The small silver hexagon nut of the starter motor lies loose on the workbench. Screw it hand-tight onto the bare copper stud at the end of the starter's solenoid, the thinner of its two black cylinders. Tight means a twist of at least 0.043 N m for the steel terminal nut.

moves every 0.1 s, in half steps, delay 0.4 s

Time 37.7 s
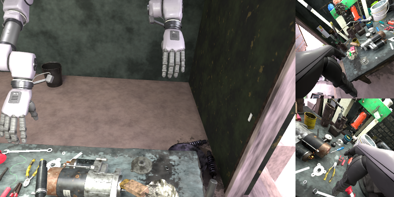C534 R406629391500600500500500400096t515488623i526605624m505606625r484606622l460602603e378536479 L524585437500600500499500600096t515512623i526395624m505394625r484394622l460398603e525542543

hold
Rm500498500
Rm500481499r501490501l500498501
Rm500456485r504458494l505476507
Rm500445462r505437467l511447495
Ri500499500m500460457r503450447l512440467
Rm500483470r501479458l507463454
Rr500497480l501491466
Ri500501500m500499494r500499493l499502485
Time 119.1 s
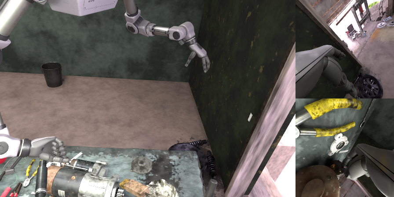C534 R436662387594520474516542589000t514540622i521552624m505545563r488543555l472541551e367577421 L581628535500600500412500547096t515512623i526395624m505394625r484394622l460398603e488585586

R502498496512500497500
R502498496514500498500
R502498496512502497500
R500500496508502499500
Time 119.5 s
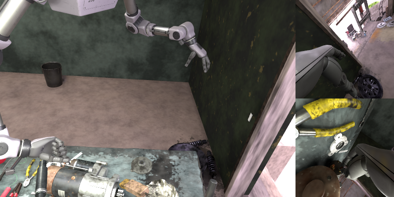C534 R436662387594520474516542589000t514540623i521552624m505545563r488543555l472541551e367577421 L581628535500600500412500547096t515512623i526395624m505394625r484394622l460398603e488585586

hold
hold
R500500496506500499500
R500500496512500497500
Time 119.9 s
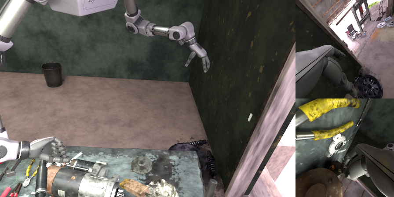C534 R436662387595521476517533593000t514540623i521553624m505545563r488543555l472541551e369578420 L581628535500600500412500547096t515512623i526395624m505394625r484394622l460398603e488585586

R501500494514500500500
R501502494512500499500t503517492
Rt504518492i498478488
hold
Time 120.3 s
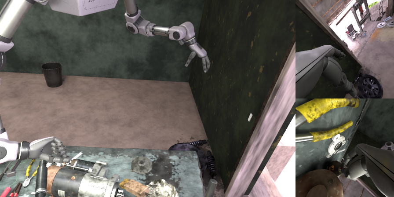C534 R436662387595521477517528595000t514541622i521552624m505545563r488543555l472541551e371579419 L581628535500600500412500547096t515512623i526395624m505394625r484394622l460398603e488585586

hold
hold
R500498496500500500500t506512495i499481490
hold
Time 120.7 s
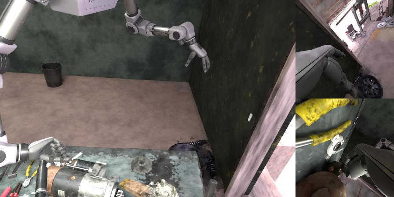C534 R436662387595522479517521596000t512544621i521551624m505545563r488543555l472541551e372581418 L581628535500600500412500547096t515512623i526395624m505394625r484394622l460398603e488585586

hold
Ri498480489
Rt506512494
Rt505507497i499486493m500499502r500500502l500499501
Rt504495502i500500499m500498506r500499505l501498505
Rt502483504i501512502m500500508r501496507
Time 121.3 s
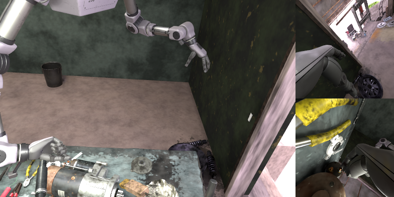C534 R436662387595522479517520597000t511549620i521549624m505545563r488543555l472541551e372581419 L581628535500600500412500547096t515512623i526395624m505394625r484394622l460398603e488585586

Rt502482503i501514502m500500506r500498507l501498506
R500502498t502486502m500500506r500499506l500499504
Rt502492501
Rt501498501i500501500
Rt501500501l500500501
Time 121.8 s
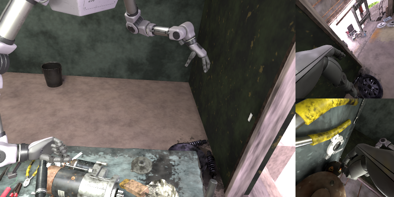C534 R436661386595521479517521596001t513535623i521559625m505544571r489539563l473538556e372581418 L581628535500600500412500547096t515512623i526395624m505394625r484394622l460398603e488585586

hold
Rt500501500
hold
hold
R496500500494498503500
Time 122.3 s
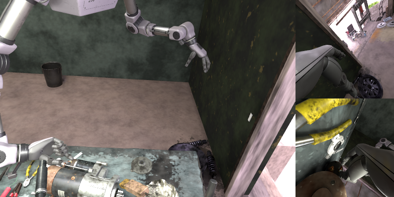C534 R436662387595522479517521596009t515529625i522563626m505544574r489540566l473538560e373581418 L581628535500600500412500547096t515512623i526395624m505394625r484394622l460398603e488585586

R494500497485498506500
R494500497477496509500
R496500500470492513500
R496500500466492514500
R496500500466492512500
R496500502466492512500
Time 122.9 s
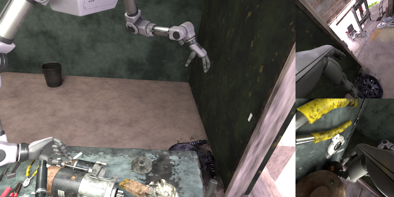C534 R436662386595523478515528595009t515530625i522563626m505544574r489540566l473538560e369578419 L581628535500600500412500547096t515512623i526395624m505394625r484394622l460398603e488585586

R498500502468492515500
R498502502468492515500
R498502500466490512500
R500500500468490513500
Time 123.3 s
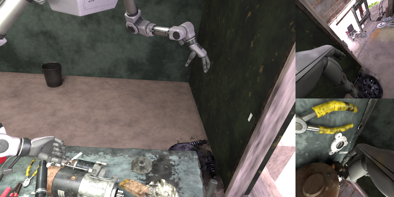C534 R435662386594527478505552585009t515530625i522563626m505544574r489540566l473538560e362571419 L581628535500600500412500547096t515512623i526395624m505394625r484394622l460398603e488585586

R502500500468492513500
R502500500466492512500
R504502500466492514500
R504502500468492515500
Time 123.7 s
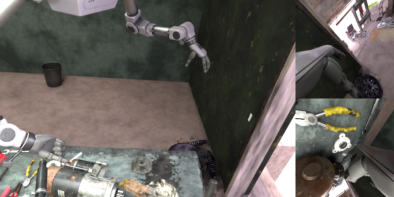C534 R434663387593530477495570571009t515530625i522563626m505544574r489540566l473538560e358568419 L581628535500600500412500547096t515512623i526395624m505394625r484394622l460398603e488585586

R504500498468492513500
R502498500475494509500
R502498500481496508500
hold
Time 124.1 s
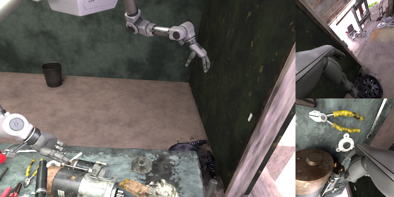C534 R435663386591534475481586548009t515530625i522563626m505544574r489540566l473538560e355565421 L581628535500600500412500547096t515512623i526395624m505394625r484394622l460398603e488585586

R502500498498498502500
R502502500
R502502500500500500500
hold
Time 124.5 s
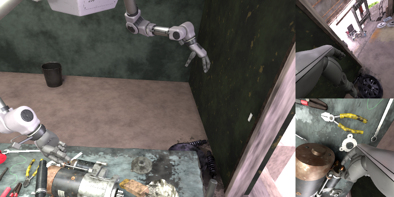C534 R436663386589536472473591531009t515530625i522563626m505544574r489540566l473538560e355564421 L581628535500600500412500547096t515512623i526395624m505394625r484394622l460398603e488585586

hold
hold
R503500492
R508498485500498498500
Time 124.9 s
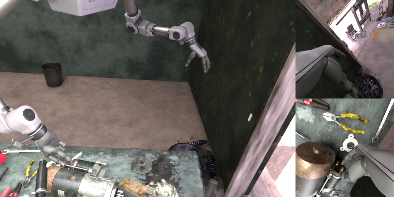C534 R436663386589536473473591531009t515530625i522563626m505544574r489540566l473538560e355564421 L581628535500600500412500547096t515512623i526395624m505394625r484394622l460398603e488585586

R512492487
R514486498
R514488520
R510494535
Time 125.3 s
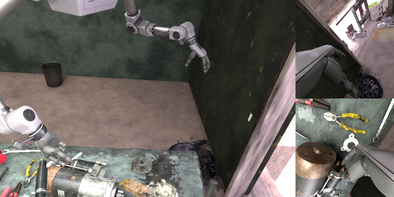C534 R437663385590535473473591531009t515530625i522563626m505544574r489540566l473538560e355565420 L581628535500600500412500547096t515512623i526395624m505394625r484394622l460398603e488585586

R495514530i499496499
R479530508i499495499
R478526479i500499500
R488510462
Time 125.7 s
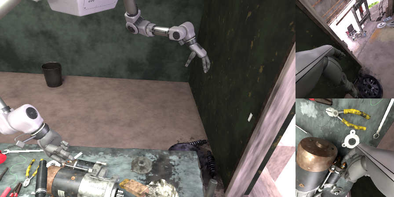C534 R439661387590535473473591531011t515530625i522567627m505544574r489540566l473538560e355564419 L581628535500600500412500547096t515512623i526395624m505394625r484394622l460398603e488585586

R506488466
R521472488t505505499
R526472517t503502500
R522484535t501500500
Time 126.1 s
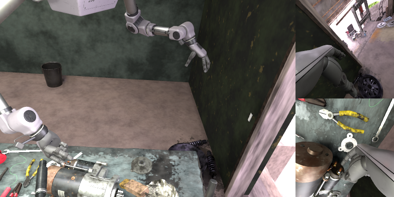C534 R436665386590535474474591531012t511526625i522562626m505544574r489540566l473538560e356566422 L581628535500600500412500547096t515512623i526395624m505394625r484394622l460398603e488585586

R499512530
R479532510t499499500i499495498
R480526480i500499499
R490508461
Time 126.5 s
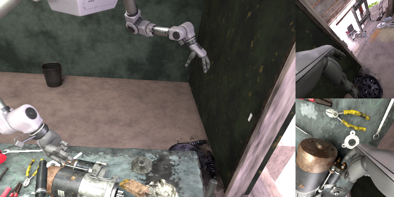C534 R439661386590535473473591531009t516531624i522567627m505544574r489540566l473538560e355564419 L581628535500600500412500547096t515512623i526395624m505394625r484394622l460398603e488585586

R506488466
R521472488t505505500
R524474517
R520488532t501505499i500494499m500500499r500500499l500500499
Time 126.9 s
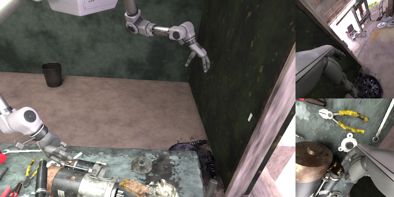C534 R436665387590535474474591531012t511526625i522562625m505544574r489540566l473538560e356566424 L581628535500600500412500547096t515512623i526395624m505394625r484394622l460398603e488585586

R498512532t500499500i500497500m500499500r500501500l500500499
R481528512t499498500i500497500m500499500r500501500l500500501
R478524479m500500501r500500501l500500501
R488510460i500501500
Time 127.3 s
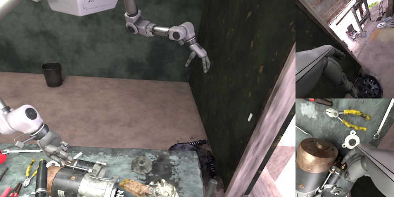C534 R439661387590535473473591531007t516532624i522565626m505544574r489540566l473538559e355564420 L581628535500600500412500547096t515512623i526395624m505394625r484394622l460398603e488585586

R506488468
R521472488t505505500
R524474517t503502500
R520488532t501500500
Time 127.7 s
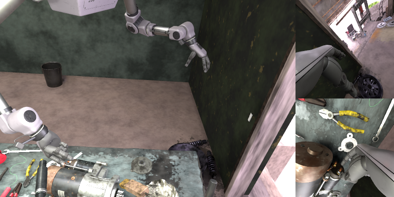C534 R436665386590535474474591531012t511526625i522562626m505543575r489540566l473538560e356566423 L581628535500600500412500547096t515512623i526395624m505394625r484394622l460398603e488585586

R497512528t500499500i500496499
R479528510
R480524480
R488510460
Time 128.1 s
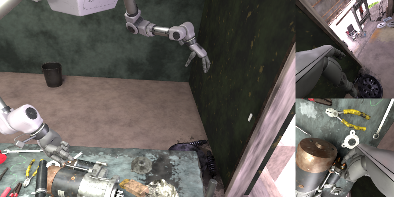C534 R440661388590535473473591531008t516531624i522565626m505543575r489540567l473538560e355564420 L581628535500600500412500547096t515512623i526395624m505394625r484394622l460398603e488585586

R506488468
R521472488t504506499
R524474517t502502500
R519488532i500499500
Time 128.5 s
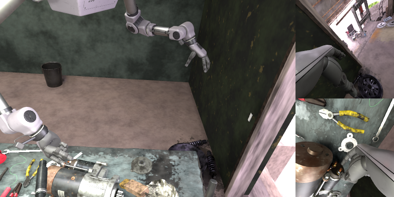C534 R436665387590535474474591531012t511526625i522563625m505543575r489540567l473538560e356566424 L581628535500600500412500547096t515512623i526395624m505394625r484394622l460398603e488585586

R497512530t500499500
R481528510
R480524480
R488510462
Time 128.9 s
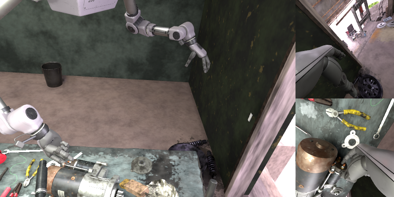C534 R439661386590535473473591531009t516531624i522567626m505543575r489540567l473538560e355564419 L581628535500600500412500547096t515512623i526395624m505394625r484394622l460398603e488585586

R499494472
R507484491t504506500
R507488509t502504500
R503494512
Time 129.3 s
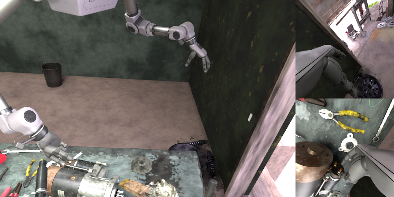C534 R436665386590535474474591531013t512525625i522563626m505543575r489540567l473538560e356566423 L581628535500600500412500547096t515512623i526395624m505394625r484394622l460398603e488585586

R501498510
R501500506t499499500
hold
Rt499498500
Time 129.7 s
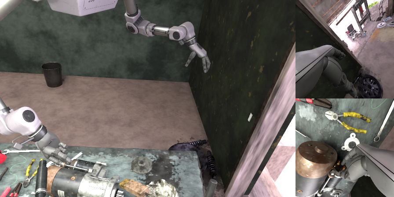C534 R437663386590535473474591531007t516532624i522563626m505543575r489540567l473538560e355565421 L581628535500600500412500547096t515512623i526395624m505394625r484394622l460398603e488585586

hold
hold
R498500500509506489500
R496502500519512478500
R496502500521516474500
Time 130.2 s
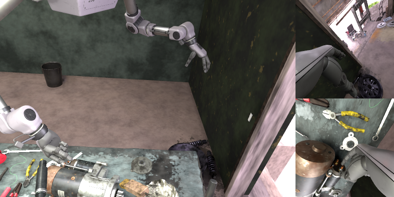C534 R437663387590535473474591531008t515530624i522563626m505543575r489540567l473538560e355565421 L581628535500600500412500547096t515512623i526395624m505394625r484394622l460398603e488585586

R500502498521516474500
R502502498521516474500
R502502500521516474500
R502502500516512480500
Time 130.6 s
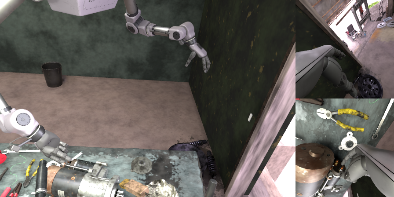C534 R436663386592526470488590543008t515530624i522563626m505543575r489540567l473538560e356567426 L581628535500600500412500547096t515512623i526395624m505394625r484394622l460398603e488585586

R502502500512508485500
R502500500507506493500
R502500500504504496500
hold
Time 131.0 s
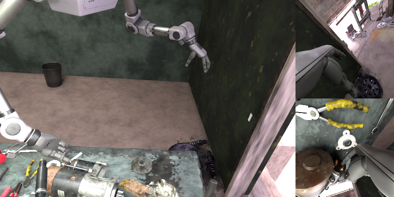C534 R437663386592516464507583555008t515530624i522563626m505543575r489540567l473538560e358571429 L581628535500600500412500547096t515512623i526395624m505394625r484394622l460398603e488585586

hold
hold
R502502502
R504502502
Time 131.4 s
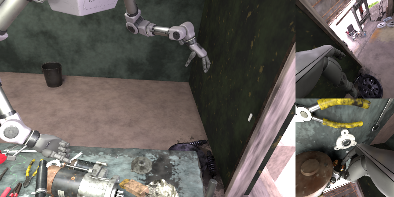C534 R437662386591512461514580559008t515530624i522563626m505543575r489540567l473538560e360573431 L581628535500600500412500547096t515512623i526395624m505394625r484394622l460398603e488585586

hold
hold
hold
Rt500503500i500497500
R500502500t500505500i500495500
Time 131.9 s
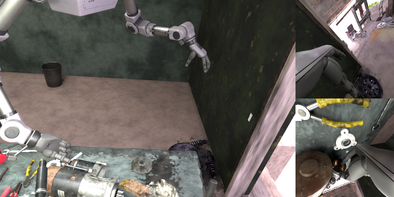C534 R438663386591513461514580559008t515530624i522563626m505543575r489540567l473538560e360573431 L581628535500600500412500547096t515512623i526395624m505394625r484394622l460398603e488585586

hold
Rt500504500i500495500
Rt500504500i500495500
Rt500501499i500498499m500500499
R502500498t501510497i499490496m500500498r500500498l500500498
Rt502519493i498481491m500500497r500500497
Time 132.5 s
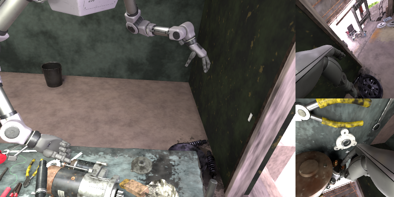C534 R438663386591513461514580559002t515534624i521559626m505543575r489540567l473538560e360573431 L581628535500600500412500547096t515512623i526395624m505394625r484394622l460398603e488585586

Rt503525490i498476488m500500497r500500497l500500497
Rm500500497r500500497
Ri498476488m500500497r500500497l500500498
Rt506523491m500500497r500500497l500500498
Rt507522491m500500497r500500497l500500498
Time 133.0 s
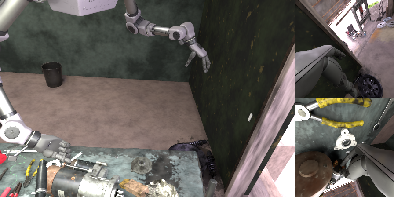C534 R438663386591513461514580559000t514536624i521556625m505544573r489540565l473538558e360573431 L581628535500600500412500547096t515512623i526395624m505394625r484394622l460398603e488585586

hold
Rt508522491m500500497r500501497l500501498
hold
Rm500500497r500501498l500501498
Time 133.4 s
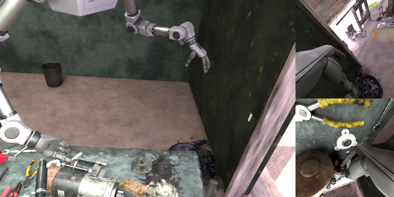C534 R438663386591513461514580559000t512537623i521556625m505544568r489540561l473538555e360573431 L581628535500600500412500547096t515512623i526395624m505394625r484394622l460398603e488585586

hold
Rm500501498r500501499l500501498
hold
hold
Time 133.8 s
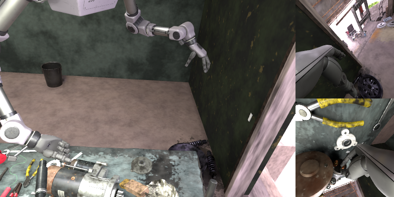C534 R438663386591513461514580559000t512537623i521556625m505544565r488541557l473539553e360573431 L581628535500600500412500547096t515512623i526395624m505394625r484394622l460398603e488585586

R500498500508500497500
R500498500519500496500
R500498500521500496500
R500498500521498496500t508523490r500501499l500501500
R500498500521498496500
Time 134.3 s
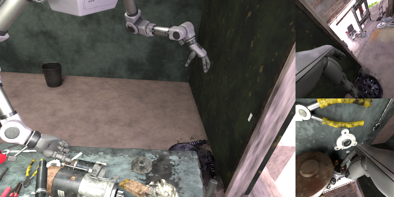C534 R438663386591513461515578561000t513537624i521556625m505545563r488542556l472540551e360573430 L581628535500600500412500547096t515512623i526395624m505394625r484394622l460398603e488585586

R500498500519500496500
R500500500512500497500
R500500500504500498500
hold
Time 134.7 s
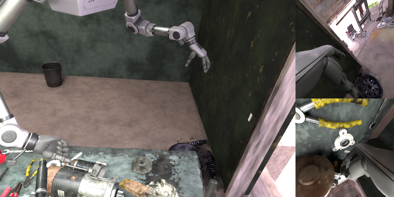C534 R438663386592516464516567572000t513537623i521556625m505545563r488543555l472540551e362574427 L581628535500600500412500547096t515512623i526395624m505394625r484394622l460398603e488585586

hold
R500498500508500499500
R500498500514500498500
R500498500517500496500
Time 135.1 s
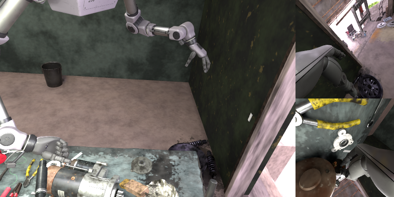C534 R438663386592517465517563575000t513537623i521556625m505545563r488543555l472540551e362574426 L581628535500600500412500547096t515512623i526395624m505394625r484394622l460398603e488585586

R500498500515500496500
R500498500510500497500t509522490i498475487
hold
hold
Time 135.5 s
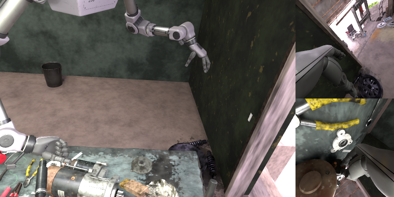C534 R438663386592518466519556581000t513537623i521556625m505545563r488543555l472540551e364575425 L581628535500600500412500547096t515512623i526395624m505394625r484394622l460398603e488585586

R500500500506500499500
R500500498512500497500
R500498498515500496500
R500498500514500498500
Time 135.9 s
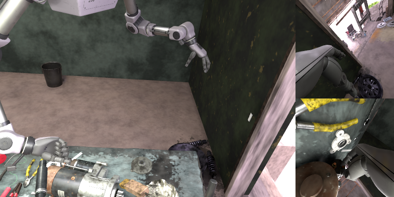C534 R438663386592519467519552583000t514537623i521556625m505545563r488543555l472540551e364576424 L581628535500600500412500547096t515512623i526395624m505394625r484394622l460398603e488585586

R500498500510500499500
hold
R500500500
hold
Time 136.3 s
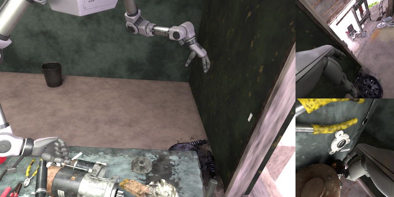C534 R438663386593520469520544588000t514537623i521556625m505545563r488543555l472540551e366577423 L581628535500600500412500547096t515512623i526395624m505394625r484394622l460398603e488585586

hold
R500500500506500499500
R500498500512500497500
R500498498515500496500
R500500498513500495500
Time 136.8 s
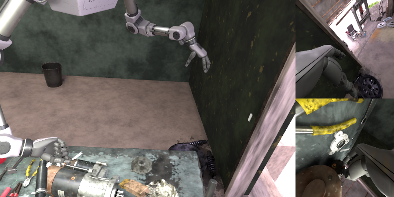C534 R438663386593520469520542588000t514537623i521556625m505545563r488543555l472540551e367577422 L581628535500600500412500547096t515512623i526395624m505394625r484394622l460398603e488585586

R500500500508500499500
hold
hold
R502498498506500497500
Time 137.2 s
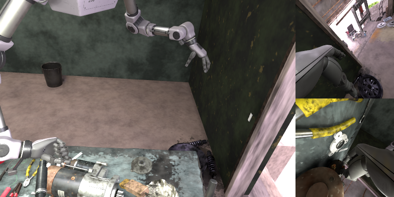C534 R438663386593521471521533592000t514537623i521556625m505545563r488543555l472540551e369579421 L581628535500600500412500547096t515512623i526395624m505394625r484394622l460398603e488585586

R502498498512500497500
R502498498514500498500t509523491i498474487
R502498498515500496500
hold
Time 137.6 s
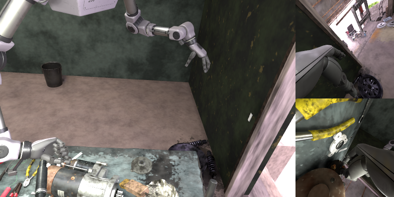C534 R437663386594521472521530593000t514537623i521556625m505545563r488543555l472540551e370579421 L581628535500600500412500547096t515512623i526395624m505394625r484394622l460398603e488585586

hold
hold
Rt505512496i499486494
Rt500499500i500499500
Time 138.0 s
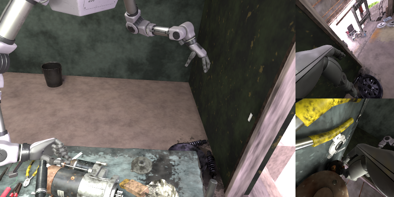C534 R437663386594522473522522595000t514537623i521556626m505545563r488543555l472540551e372581420 L581628535500600500412500547096t515512623i526395624m505394625r484394622l460398603e488585586

Ri500501500
hold
Rt501499500i500501500
hold
Rt501495500i501505499m500500501r500500501
